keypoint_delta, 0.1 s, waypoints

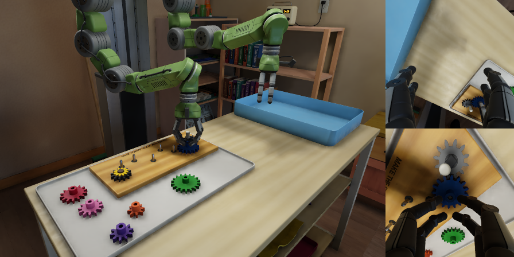R -16 433 853, -1 99 -14, 100 0 -6, 27, tips 18 -21 146, 18 22 146, -18 12 144, -18 -13 144. L 282 283 966, 0 100 0, -28 0 -96, 126, tips 18 74 147, 18 -74 147, -18 -74 147, -18 74 147. Camera 1279, 0 41 91, 100 -1 0

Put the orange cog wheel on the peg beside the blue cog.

R489484476495499499507499500t500496500i500502500m500511503r500490503 L501500500497500501500499500
